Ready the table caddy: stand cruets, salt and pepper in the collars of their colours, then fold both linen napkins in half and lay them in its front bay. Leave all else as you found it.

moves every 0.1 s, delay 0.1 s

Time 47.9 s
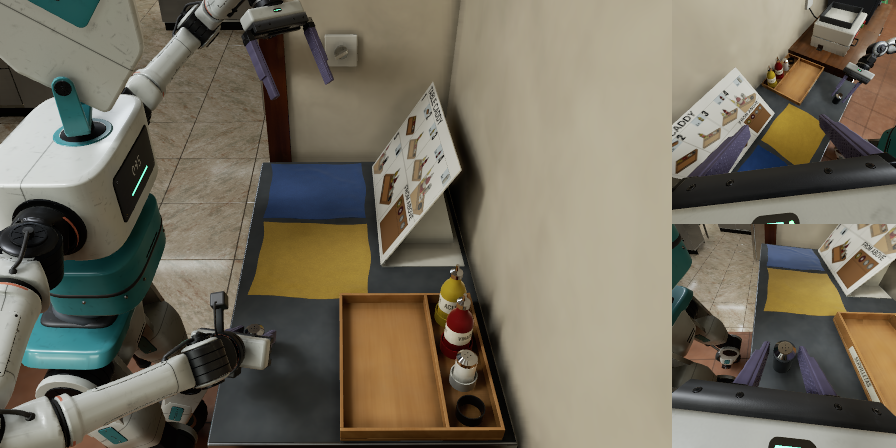C539 R456714432514564575598500482048e388652338 L478630524538576448423495437128e410624601

R500500500500500500460
R500500500500500500463
hold
hold
R500494500
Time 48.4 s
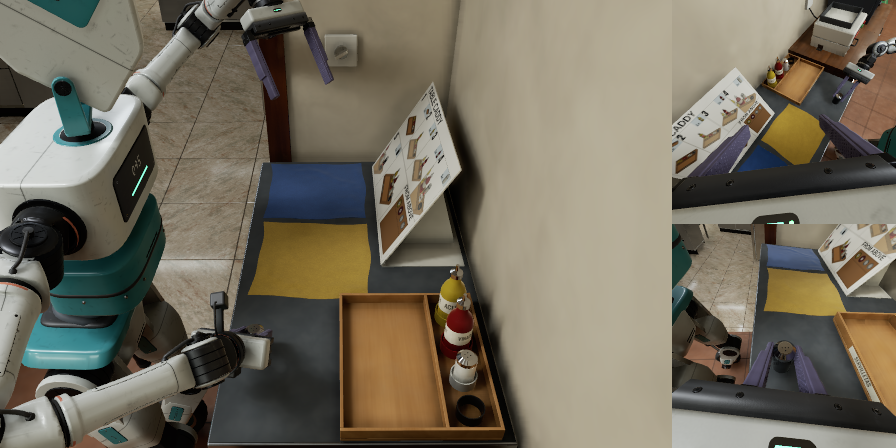C539 R456714432514564575598500482037e388652338 L478630524538576448423495437128e410624601

R500487500
R501477499
R504469498500501500500
R515471495500504500500
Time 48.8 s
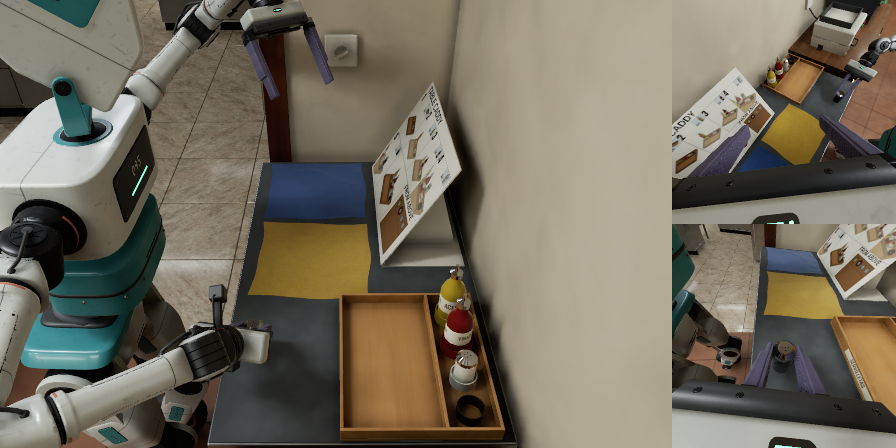C539 R457706432514565575598500482037e387651338 L478630523538576448423495437128e410624601

R527479491501508500500
R540489487501512500500
R548497484500514500500
R552499482500516500500
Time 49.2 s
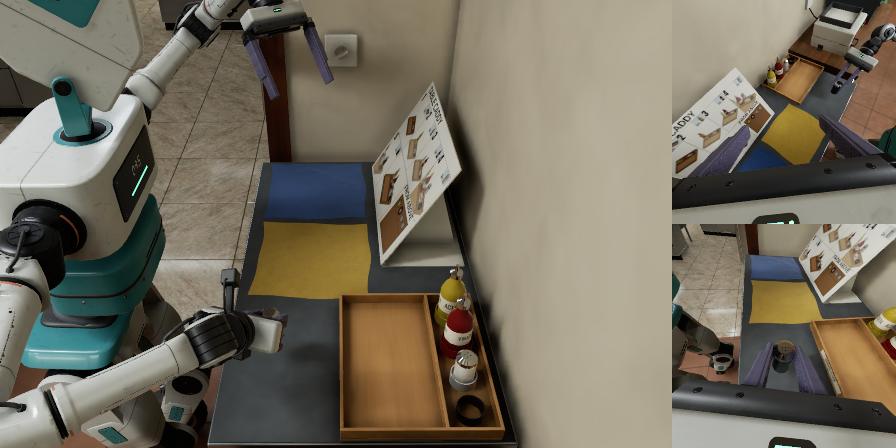C539 R471699427524564573595501468037e392651339 L478630523538576448423495436128e410624601

R552500481500516499500
R552500480500516499500
R552500480500516499500e522497506
R552499480499516500500e521498507
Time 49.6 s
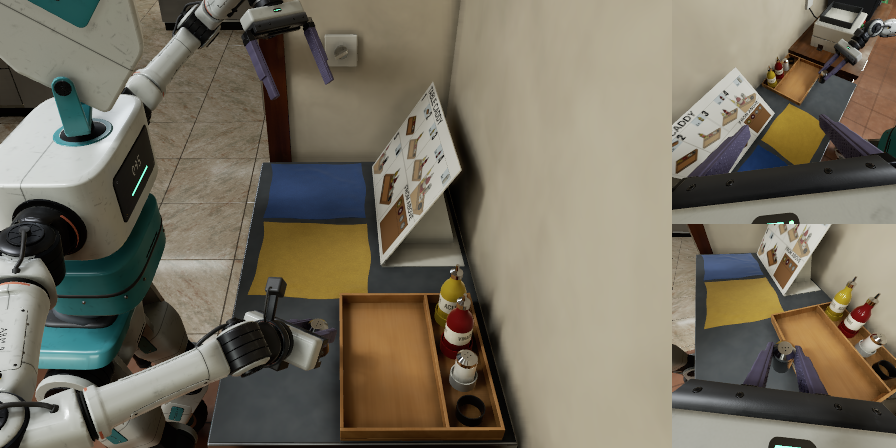C539 R494699419540564565585501447037e401652341 L478630523538576448423495436128e410624601

R552499480499517500500e522500508
R551500480500517499500e524500510
R551499480500516499500e524498511
R551499480500516500500
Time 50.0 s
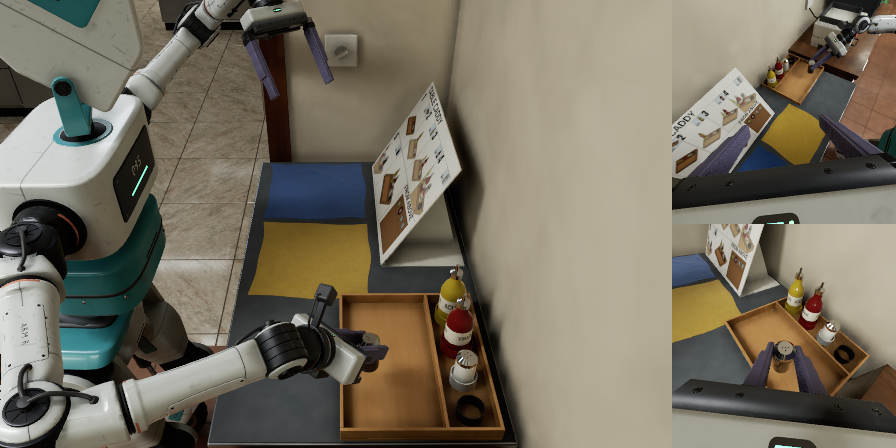C539 R516698410555564554569501428037e412652346 L478630523538576448423495436128e410624601

R551499480499516500500
R551499479499516499500
R551499479499516499500
R550500479500516499500
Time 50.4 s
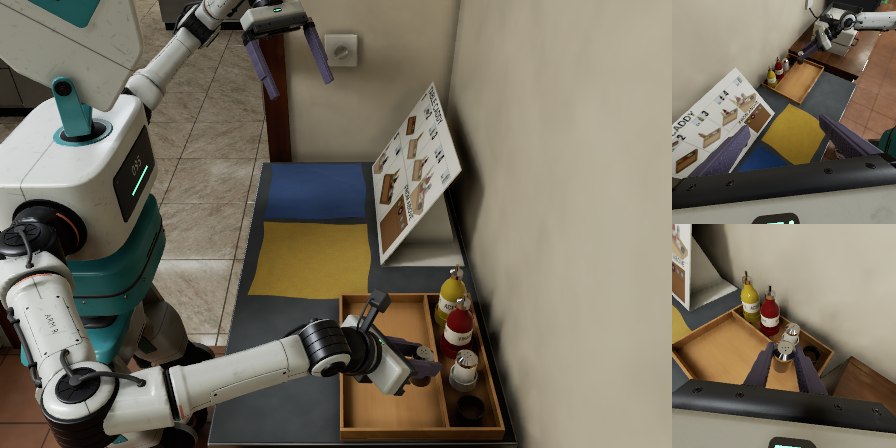C539 R539698401566564539551501414037e425651354 L478630524538576448423495436128e410624601

R545501481500515499500
R529506487499510499500
R513509494499505499500
R504507497
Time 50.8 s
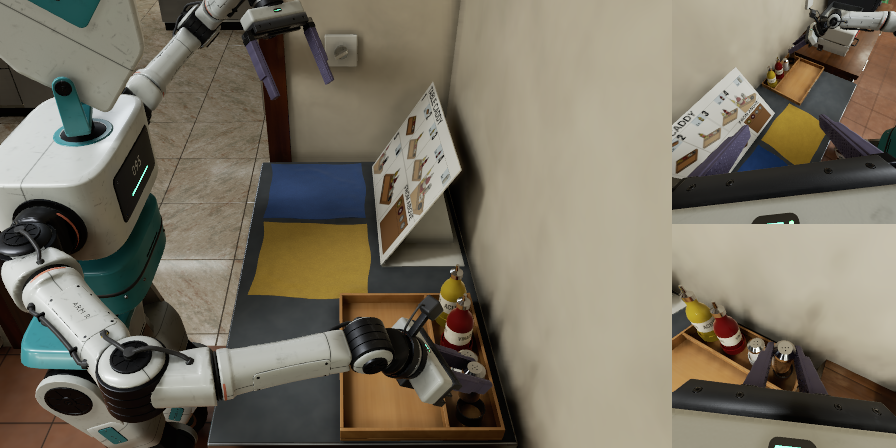C539 R555700395572564527535500406037e433652362 L478630524538576448423495436128e410624601

hold
hold
hold
R499505501
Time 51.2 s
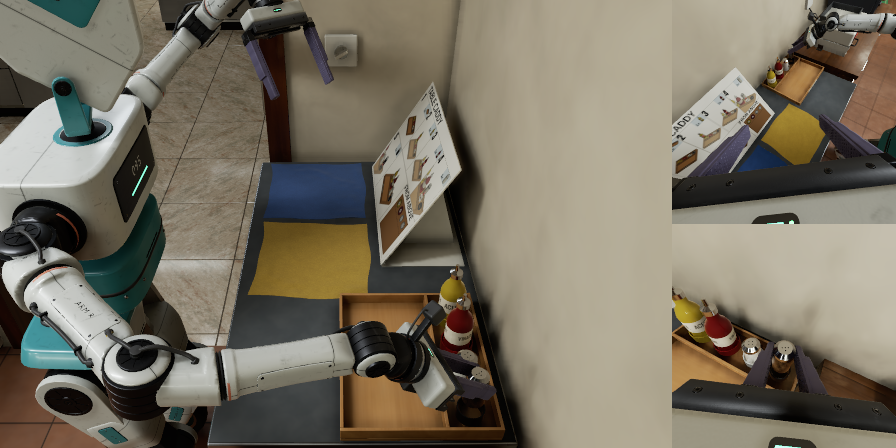C539 R555701395572564526534500406037e433652362 L478630524538576448423495437128e410624601

R499510501
R499515501
R500517500
R500517500
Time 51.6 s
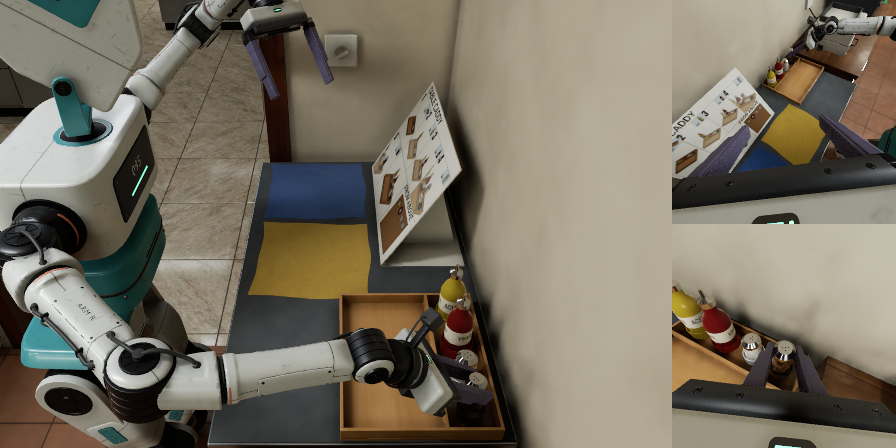C539 R555707395572564526534500406037e433655362 L478630524538576448423495437128e410624601

R500514500
R499509500
R500505500
R500502500
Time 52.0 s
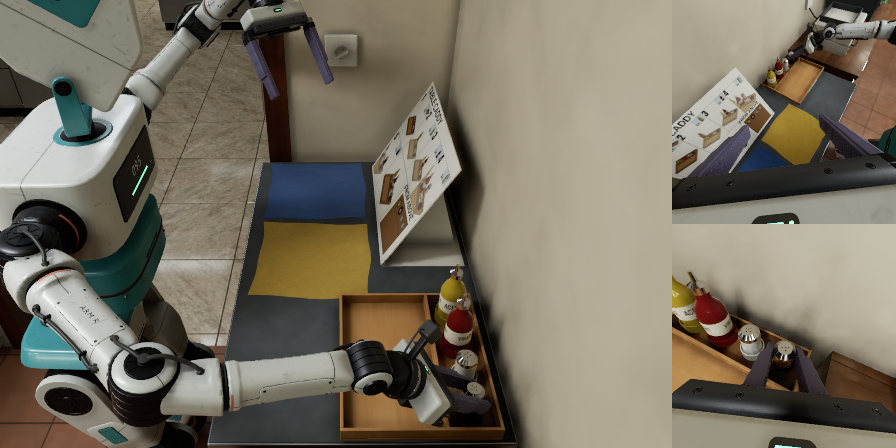C539 R555712395572564526534500406037e433657363 L478630523538576448423495437128e410624601

hold
hold
R500501500500500501510
hold
hold
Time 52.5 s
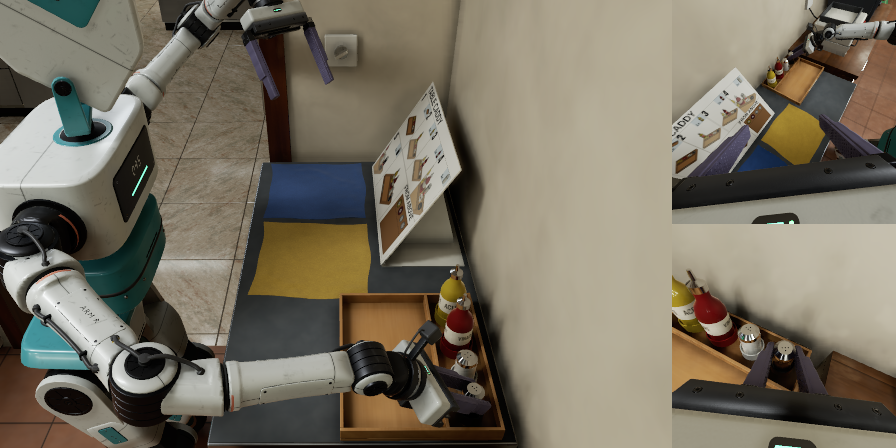C539 R555712395572564526534500406037e434657363 L478630524538576448423495437128e410624601

hold
R498497500 L501503501501501500460
R494493498 L503507502502503500460
R489486495 L506515504505505501460
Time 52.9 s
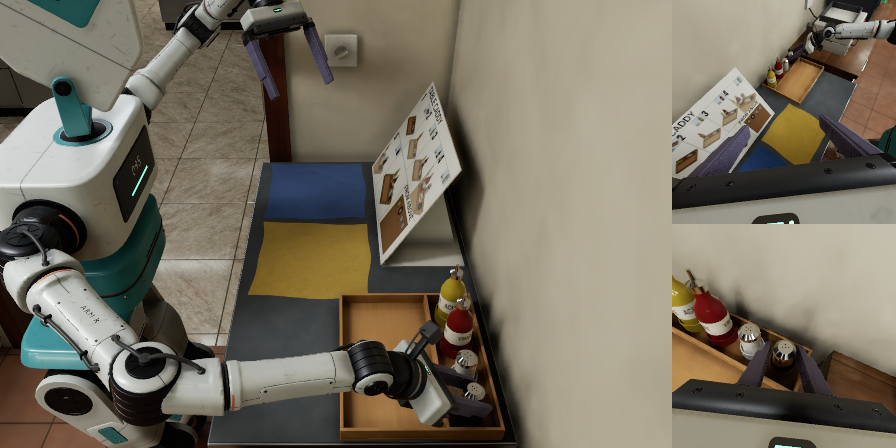C539 R554711395572564526534500406047e432656362 L478631524538577448422496437128e411624601

R482478493e485484483 L509524507509508501460
R478471493 L511530508511511501460
R476465493 L513532509511512501460
R476470504499497501492 L514533510511512502467
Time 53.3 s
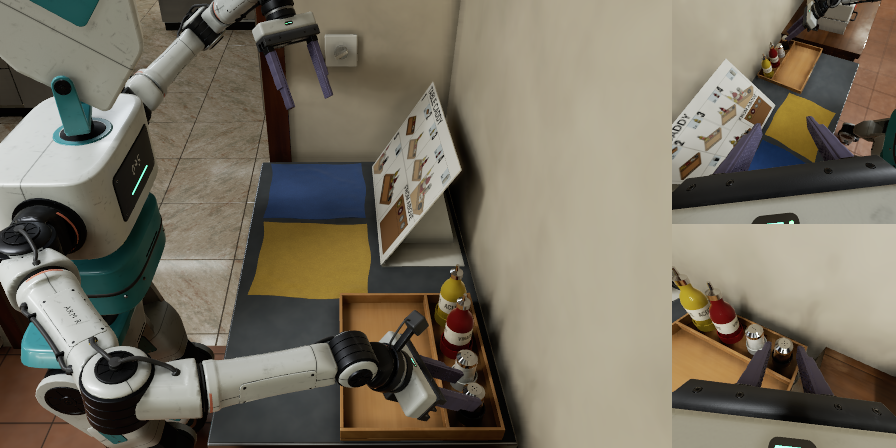C539 R546700392572564526534500406047e424649353 L483642527530584454414502449061e415626599

R477482522497494503500 L514533510512512502500
R478494538496491504500 L514533511512512501500
R479501547496489505500 L514533511512511501500
R479505550496489506500 L513532511512511501500
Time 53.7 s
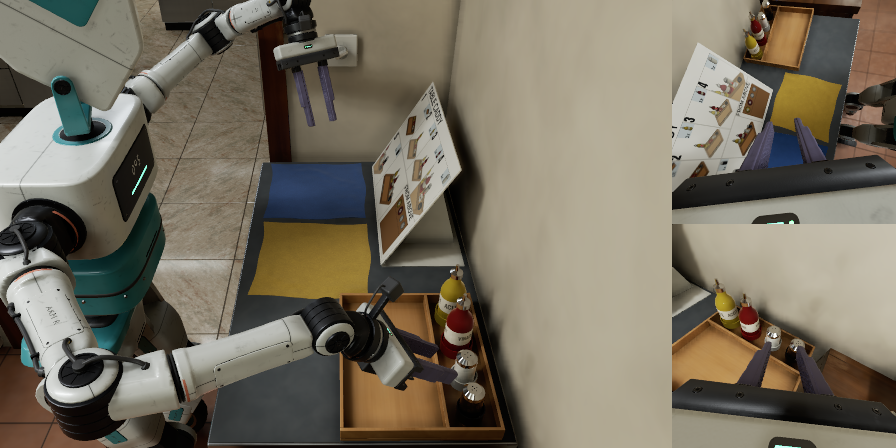C539 R536694403567568530543497410044e423646353 L489657532520592465406507467039e422627595

R480505550495489505500e513492511 L514532511512512501500
R479505550495489505500 L514532511511512501500e513501489
R479504551495488505500 L514532511511512501500
R478505550495488506500 L514531511512512501500
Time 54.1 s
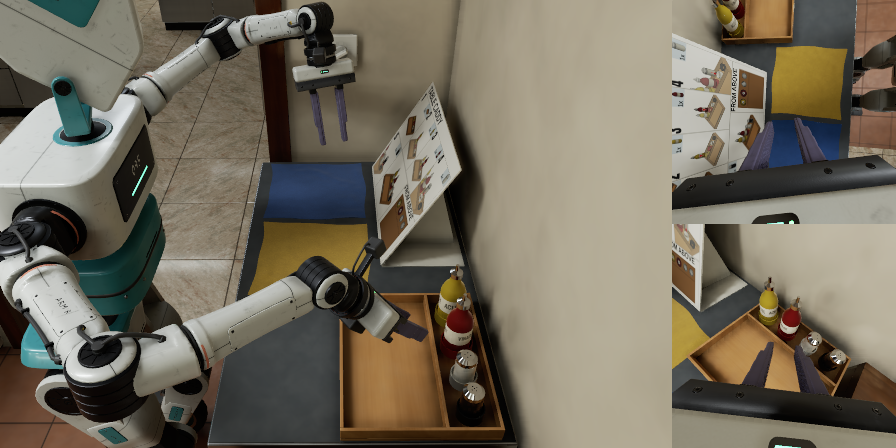C539 R527696425556576535558495419039e430643358 L495671536512597479401509486039e428629590

R479504550495489505500 L514532511512512501500
R479505550496489505500 L515532511512511501500
R479505549496489505500e520492526 L515532511512511501500
R479505549495489506500 L515531511511512501500
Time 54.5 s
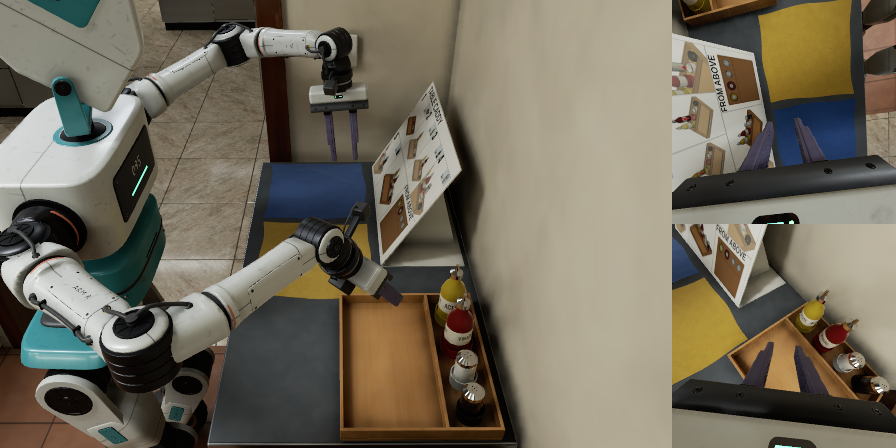C539 R517698447543582537571494430039e438640369 L501686541508600496400508506039e435631584

R479504549495489505500 L515531511511512501500
R478504549495489505500 L515530511512512501500
R478504549495489505500 L515529510511511500500
R479504549496488505500 L512524509509509500500
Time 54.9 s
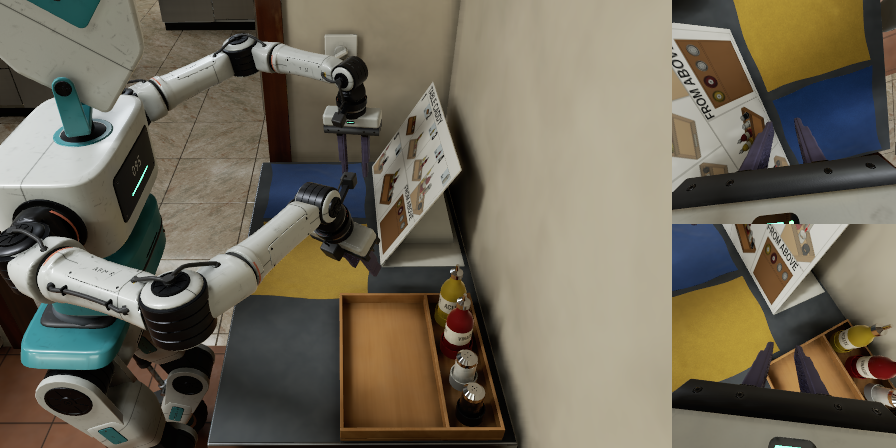C539 R508700469530588537582495444039e447638384 L508699546506599512403503525039e441635578

R479504549496488505500 L508516507506507500500
R479504547495489505500 L505508503504504500500
R480504545495490505500 L502503501
R483503538497492504500
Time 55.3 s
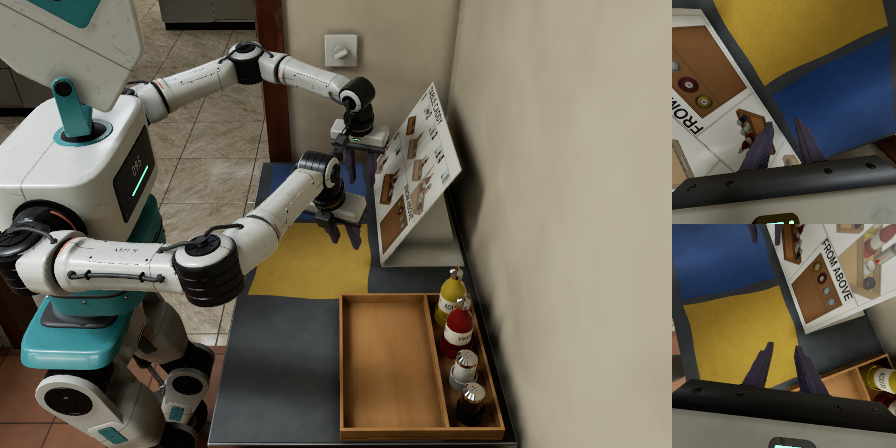C539 R498702491517593534591499459039e452638404 L511705548507598520406500534039e443637575

R489502526498494502500 L500500500
R494501514499497501500
hold
hold
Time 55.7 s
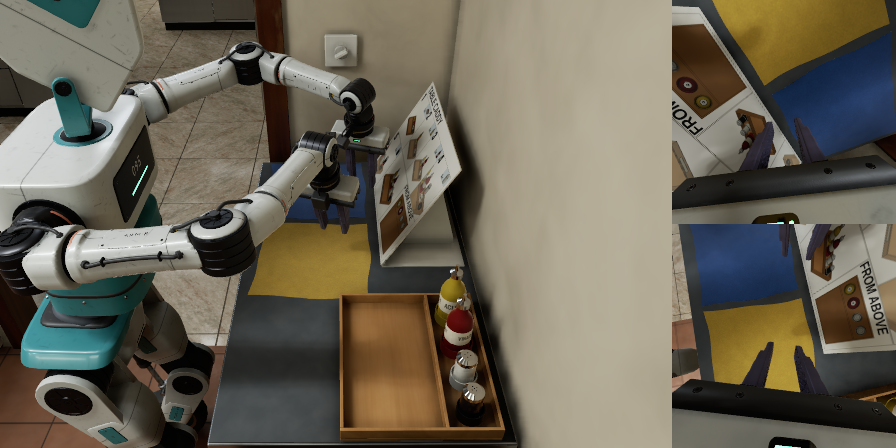C539 R494703501511594532594501466039e453638412 L511706549507598520406500534039e443637575

hold
B500500504
R500500500 B500500516
B500500533
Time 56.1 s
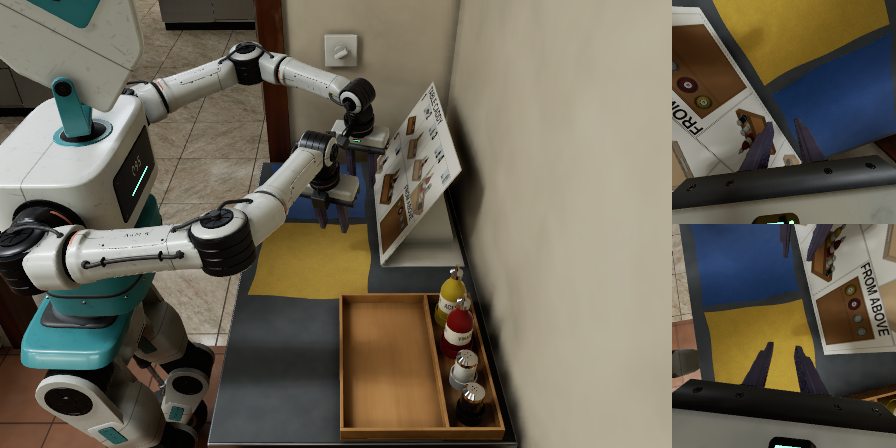C539 R494702502511594532594501467039e454638413 L511705550507598520406500533039e441637577

R499500502500499500500 L499500502 B500500548
B500500558
R500500501 L499500501 B500500564
B500500565
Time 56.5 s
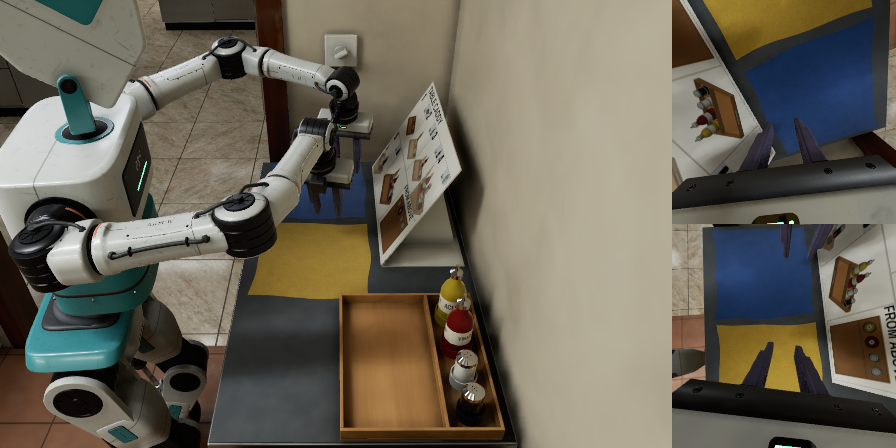C539 R488702522505594534598501483039e464639430 L497705572504598520402500518039e422637589

L500500501 B500500560
B500500550
L500500499 B500500537
L501500498 B500500521
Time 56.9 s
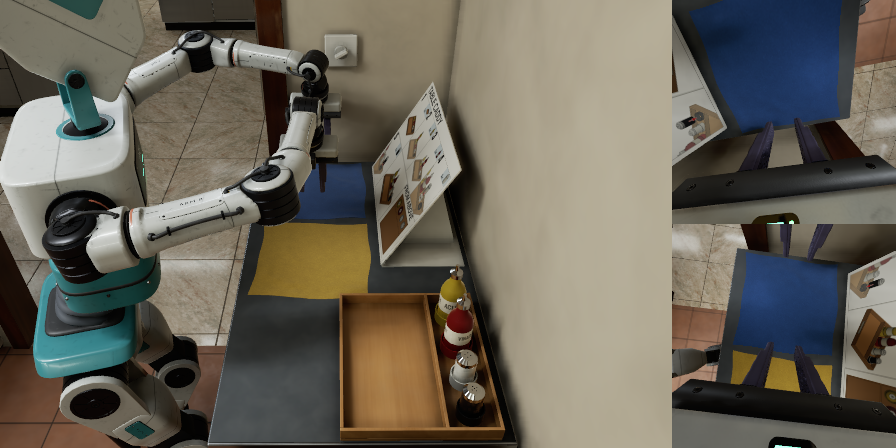C539 R478703542499594534600501500039e469639446 L478705594500598520400500501039e404637596

R501500499
R501500498 L501500498
L501500499
hold
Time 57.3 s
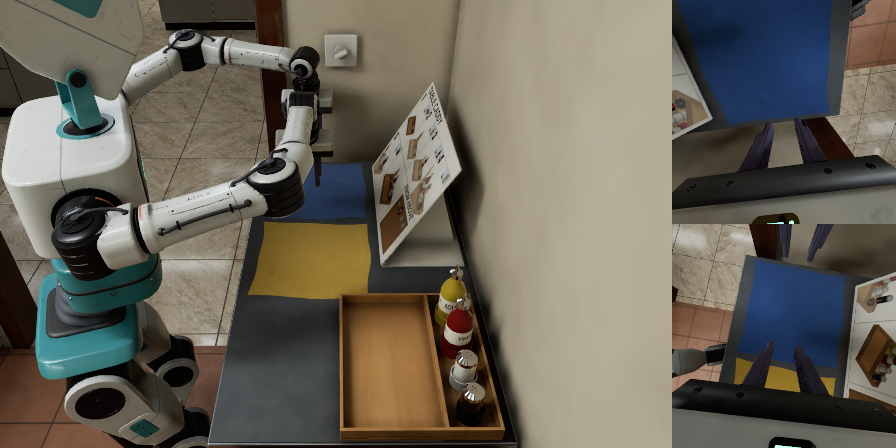C539 R477703544499594534600501502039e470639447 L476705595500598521400500498039e403637596

hold
hold
hold
R501504500 L501503500
R502509500 L502508500
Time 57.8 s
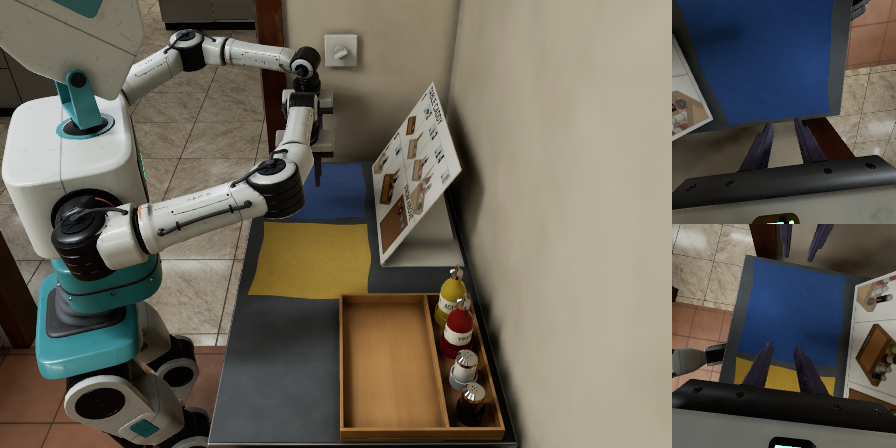C539 R477703544499594534600501502039e470639447 L476706595500598521400500498039e403637596

R504517501 L505515501
R506524501 L507519501
R507526501500501500500 L507522501
R507525501 L506521501
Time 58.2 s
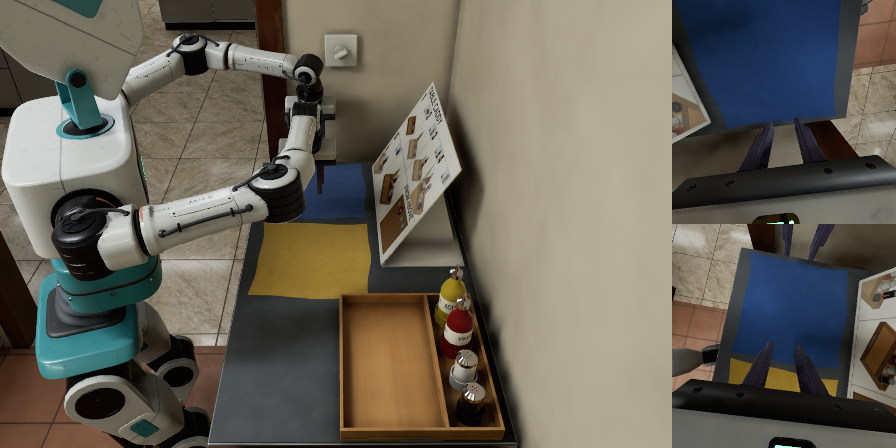C539 R479711545499594534600501502039e470644447 L478713596499598521400500498039e405641595

R505519501 L505516501
R503512500501500499500 L504510500
hold
R500501500
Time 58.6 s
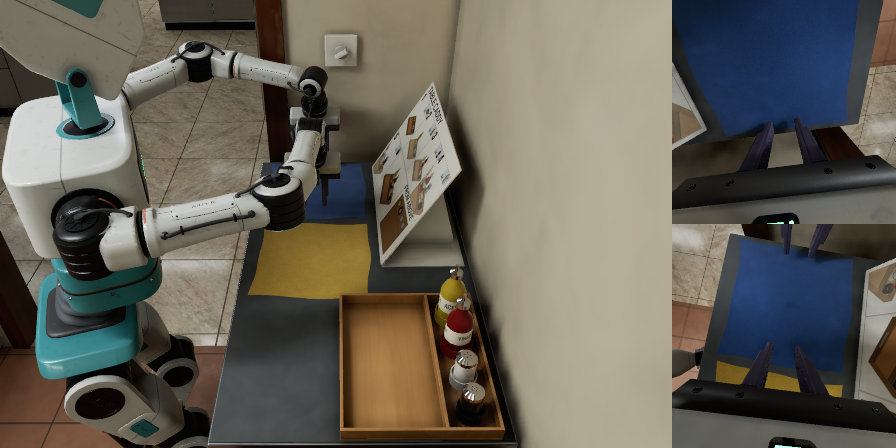C539 R481718545500594535600500501039e470647447 L480719596499598521400500498039e407644594

hold
R500500500
R500501500 L500501500500501500500
R500506500499501500500 L500506501
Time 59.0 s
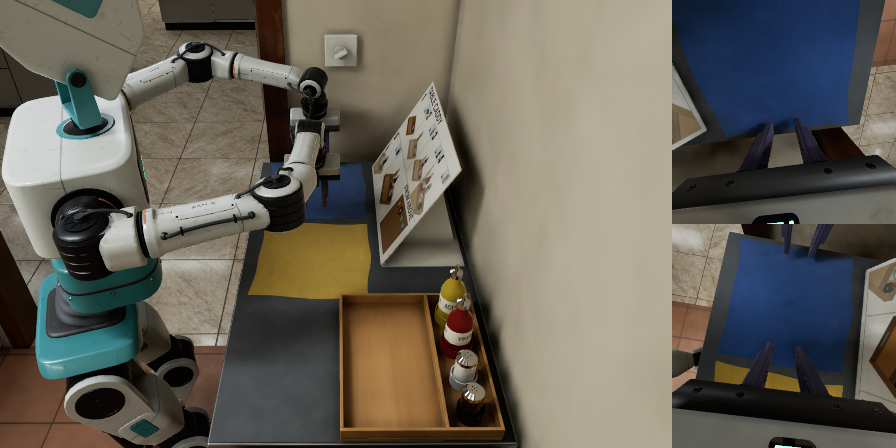C539 R481718545500594535600500501039e470647447 L480719596500598521400500499039e407644594

R500512500 L500512502500501500500
R500512500 L500512502
R500509500 L500509500
R500506499 L500506499
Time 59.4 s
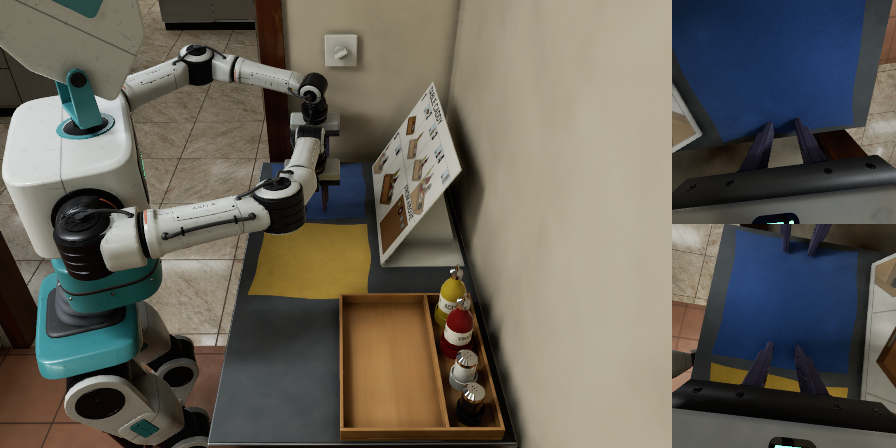C539 R481723545500594534600500500039e470649448 L480723597500598521400500500039e407646594

R500505500 L500505500
hold
hold
R500503500500500500490 L500502500500500500490
R500503500500500500490 L500502500500500500490
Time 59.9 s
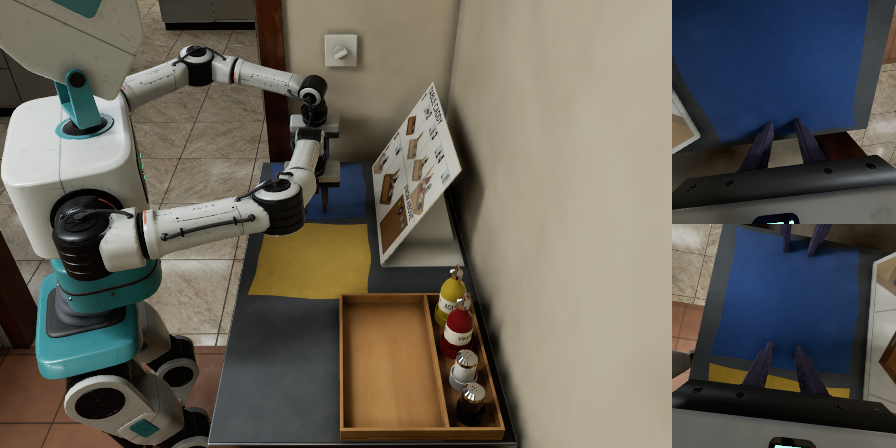C539 R480724545500594534600500500039e470650448 L480724596500598521400500500039e407646594

R500503500500500500490 L500502500500500500490
R501503500499500500490
R501503500499500500490 L501502500500500500490
R501502499500500500490 L501502500500500500490
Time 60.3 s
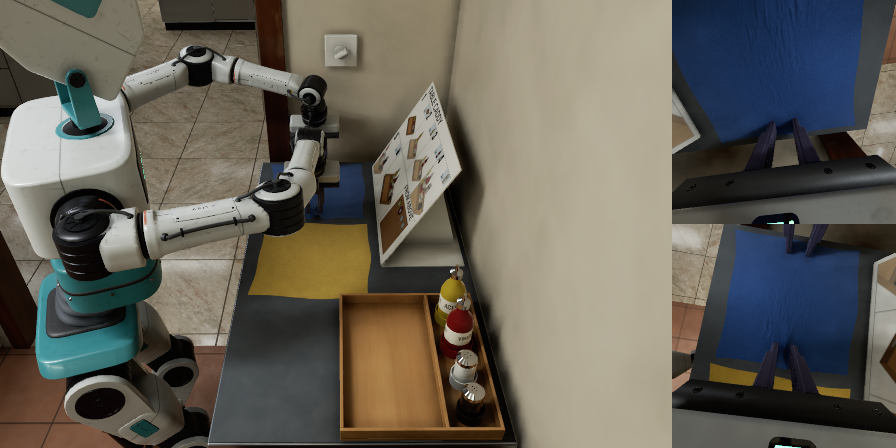C539 R480724545500594534600500500020e470650449 L480724596500598521400500500029e407646594

R501502499500500500490 L501502500500500500490
R501503500500500500490
hold
R501502500500500500495 L500501501500500500490
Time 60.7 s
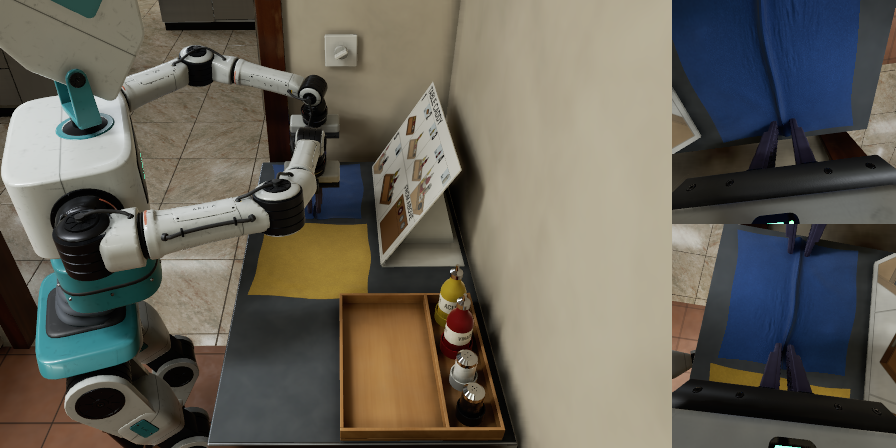C539 R480724545499594534600500501010e470650448 L480724596500598521400500500020e407646594

R501498500499500500495 L500497500500500500490
R501493499 L500493500500500500495
R500493500 L500493500500500500491
hold
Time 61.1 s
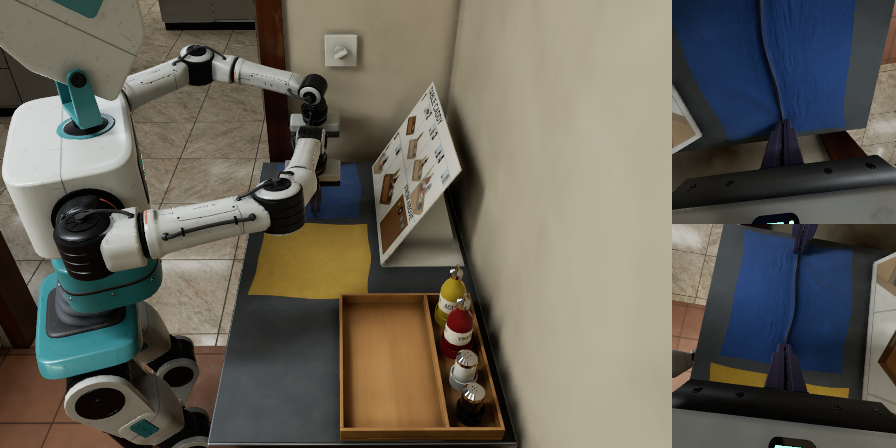C539 R481722545500594534600500501002e470649448 L481722596500598521400500500002e407645594

hold
hold
R500499500
R500498500
hold
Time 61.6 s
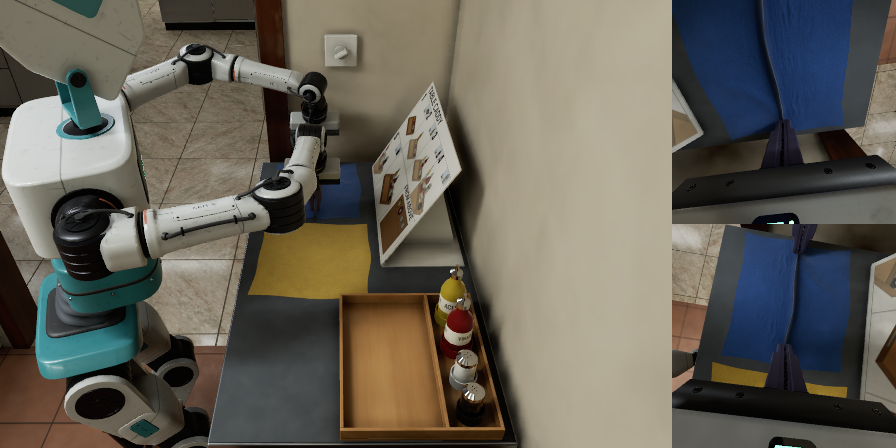C539 R480721545499594534600500501002e470649448 L480722596500598521400500500002e407645594

hold
hold
R500499500
R500498500
hold
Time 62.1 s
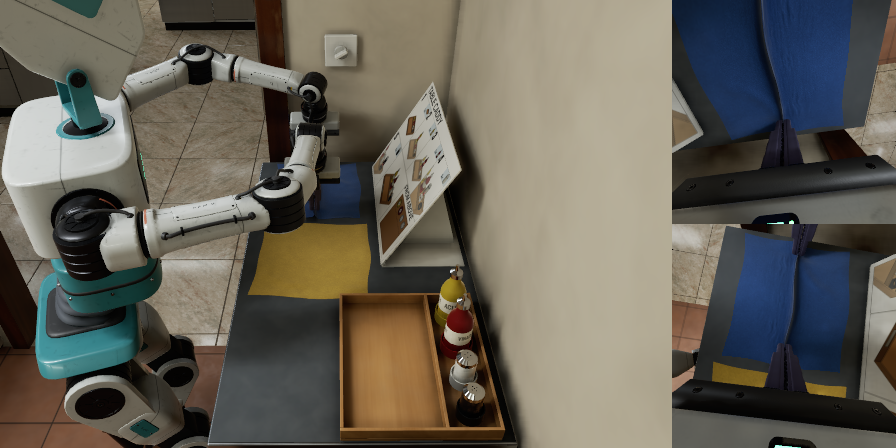C539 R480721545499594534600500501002e470648448 L480722596500598521400500500002e407645594

hold
hold
R500499500
R500498500
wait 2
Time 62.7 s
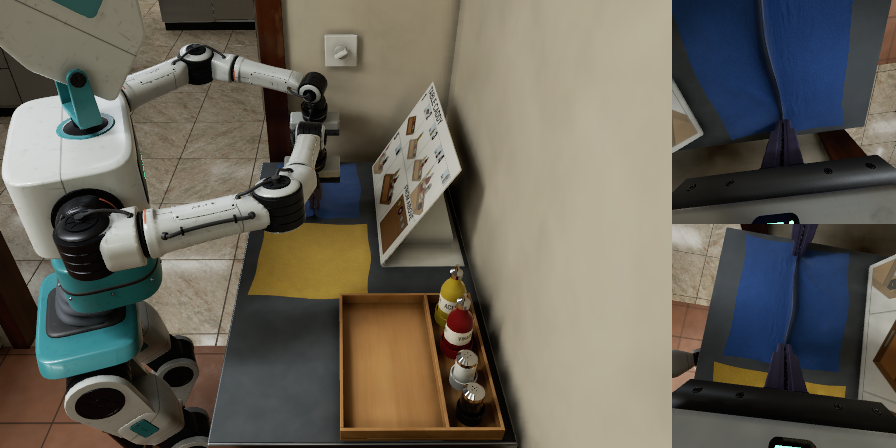C539 R480720545499594534600500501002e470648448 L480722596500598521400500500002e407645594

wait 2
L500497500
L500495500
L500496500
hold
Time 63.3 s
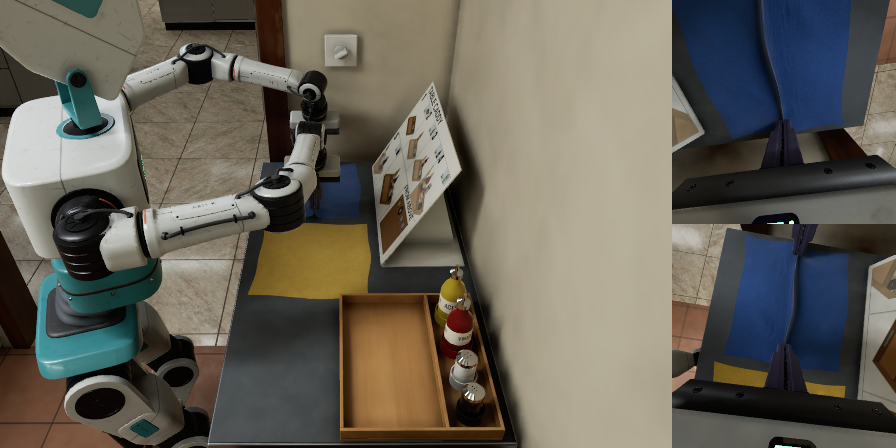C539 R480720545499594534600500501002e470648448 L480721596500598521400500500002e407644594

hold
R500503500
R500506500500500500505
R500505500
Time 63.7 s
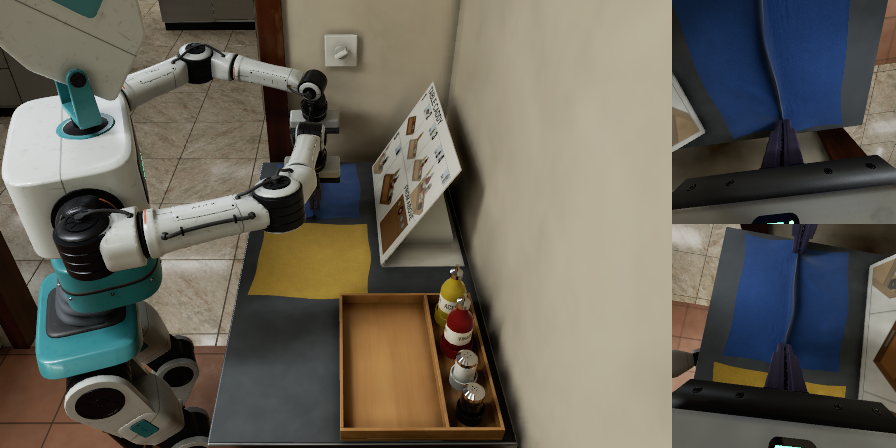C539 R480721545499594534600500501002e470649448 L480720596500598521400500500002e407644594

R500503500
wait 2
R500500500500500500495
hold
R500499500
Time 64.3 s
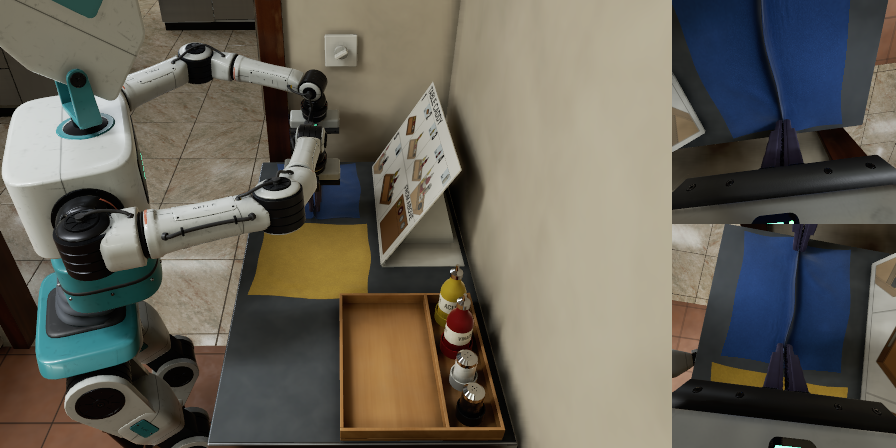C539 R480722545499594534600500501004e470649448 L480720596500598521400500500002e407644594

hold
hold
hold
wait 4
R500495500 L500495501
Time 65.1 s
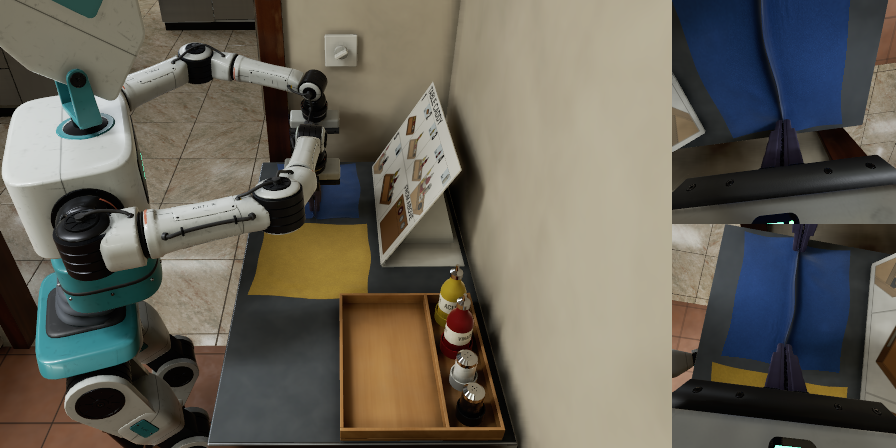C539 R480722545499594534600500501002e470649448 L480720596500598521400500500002e407644594

R500489500 L500489501
R500479500 L500479500
R500471499 L500471499
R500466497 L500466498
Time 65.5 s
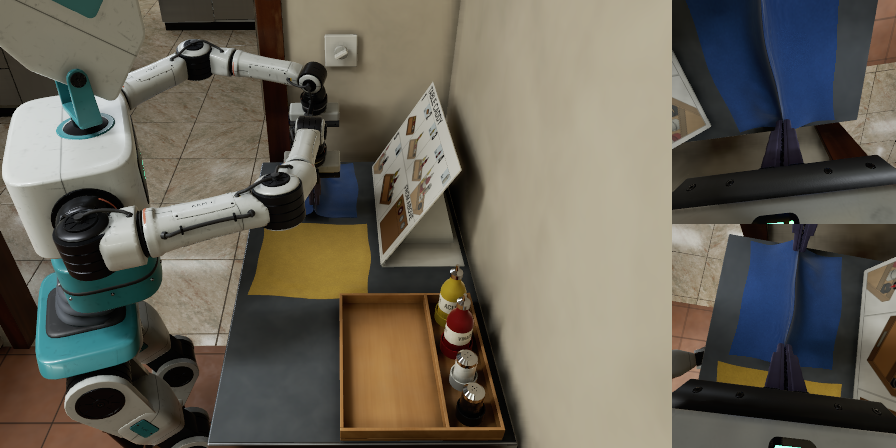C539 R481713545500594534600500500002e470645448 L480712596500598521400500500002e406641594

R500463495 L500464495
R500461492 L500462491
R499460488 L500461489
R499459485 L500461486
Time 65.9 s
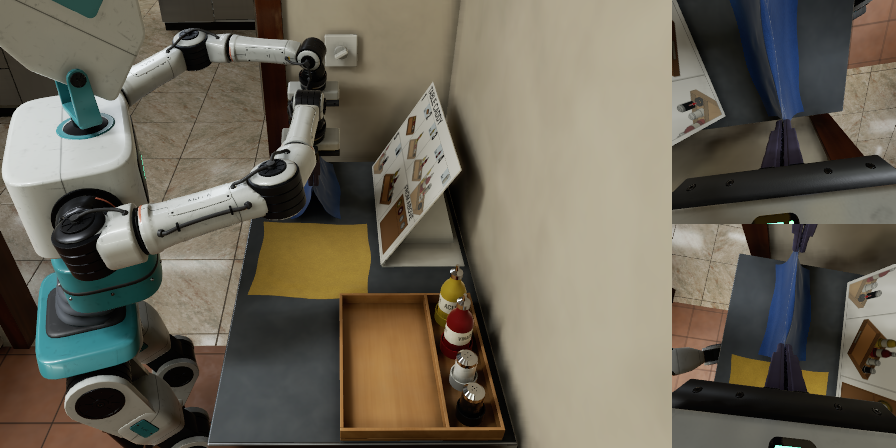C539 R480696541500594534600500500002e470636444 L480695593500598521400500500002e406633592

R497461484 L497464483
R486472483 L485474483
R473484483 L473485484
R468493486e500488484 L468493487e478492515
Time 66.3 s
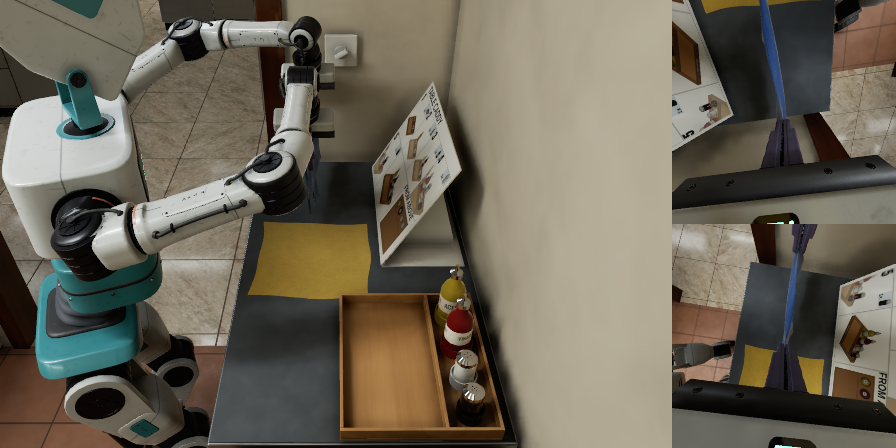C539 R474683534500594534600500500002e471629436 L474683586501598521400501500002e403628594

R471498489 L471498490
R483501494 L482501494
R495501498
L500501500
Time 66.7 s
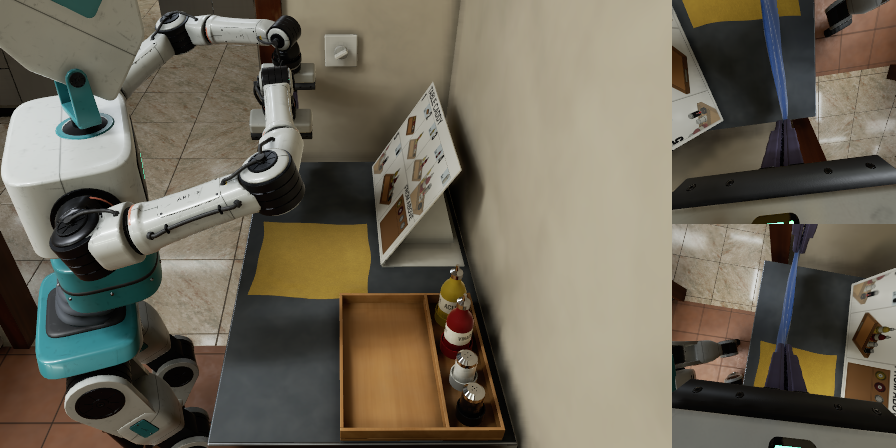C539 R466683531500594534600500501002e470627433 L466683583500598521400500500002e397626597

R500500500
hold
hold
hold
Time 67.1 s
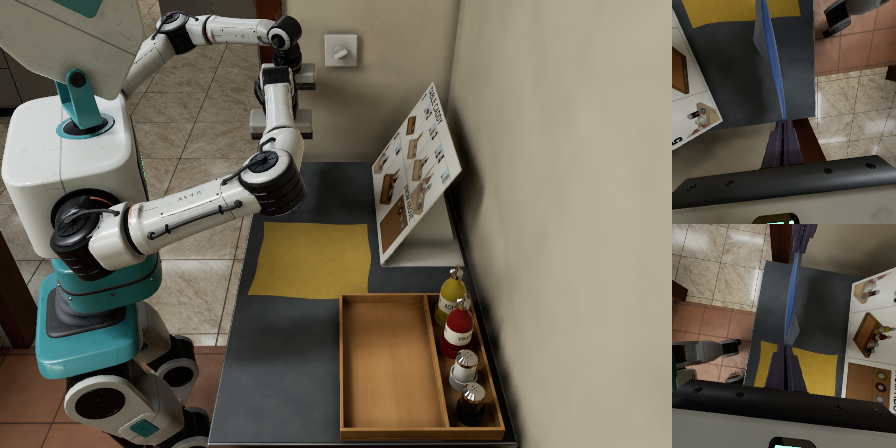C539 R466683531499594534600500501002e470627433 L466683583500598521400500500002e397626597

hold
hold
B500500497
B500500488
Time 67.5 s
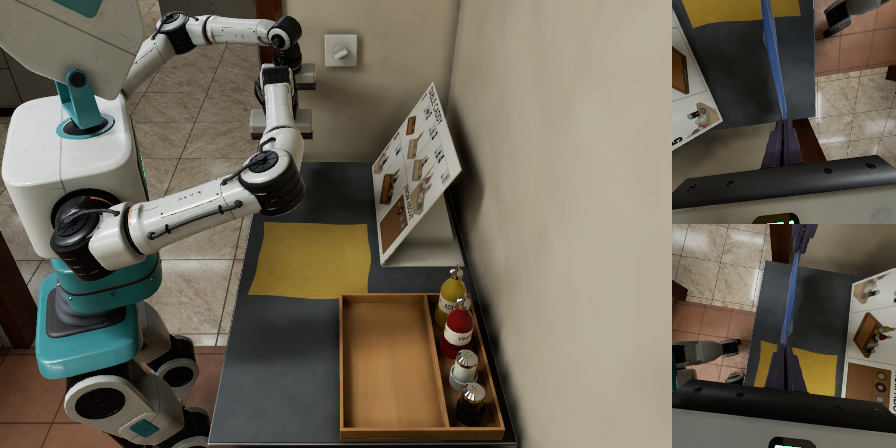C539 R466683531500594534600500500002e470627433 L467683582500598521400500500002e398626597

B500500474
R501500499 L501500499 B500500460
R501500498 B500500449
R501500498500501500500 L501500499 B500500440
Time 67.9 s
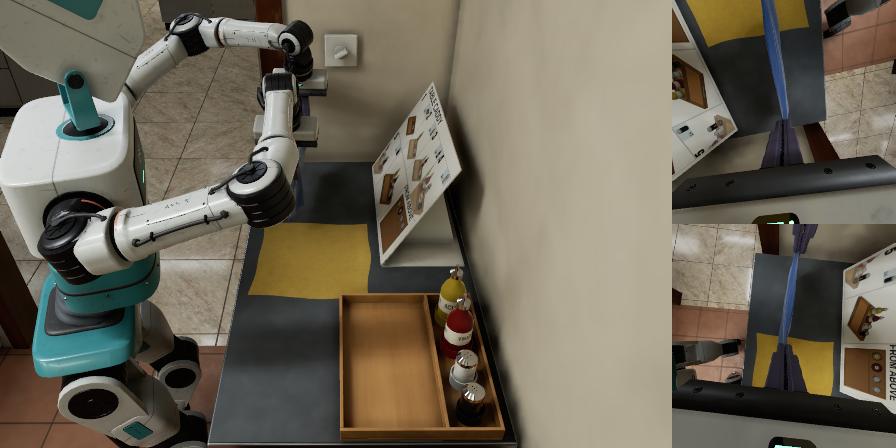C539 R472683519503594533599500489002e465627421 L478683570503598521401500511002e412626593

B500500433
B500500429
L500500499500501500500 B500500428
B500500431
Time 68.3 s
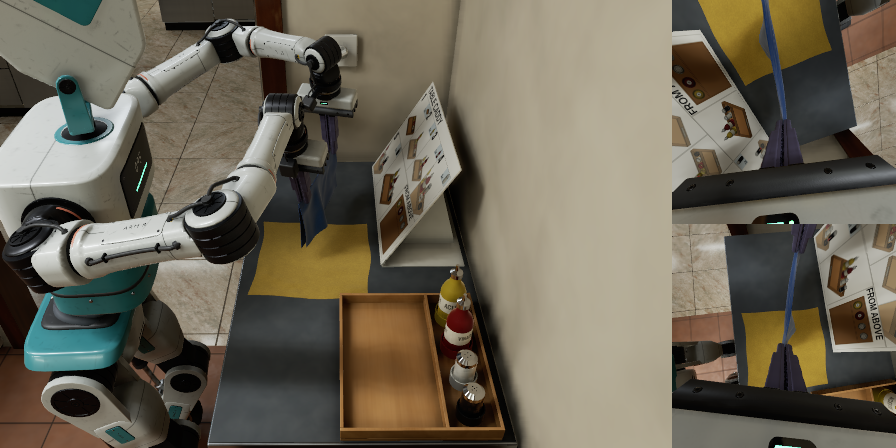C539 R479683494511594532594500467002e451627401 L496683543507598520405500533002e436626579

B500500437
B500500446
L500500501 B500500456
B500500469
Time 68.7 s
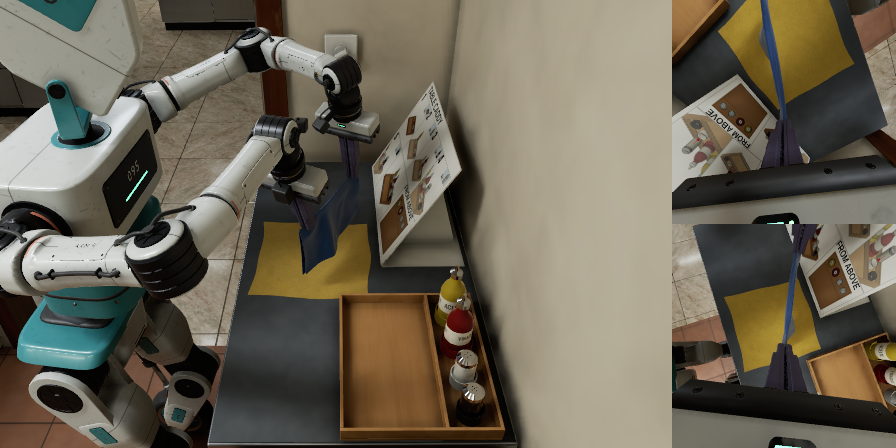C539 R480683474516594530587500452002e437627387 L506683519510598518413500549002e453626566

R500500501 L500500502 B500500483
R500500502 L500500503
hold
hold
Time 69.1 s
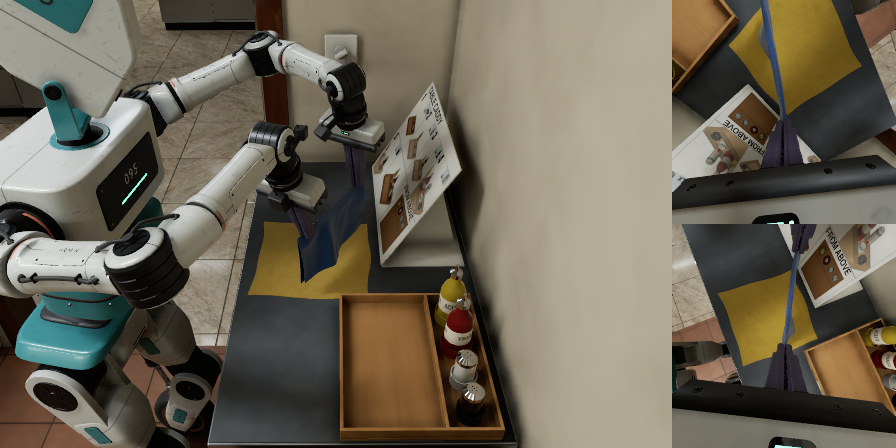C539 R480683471517594529586500449002e435627385 L507683516511598518414500551002e455626564

hold
hold
hold
hold
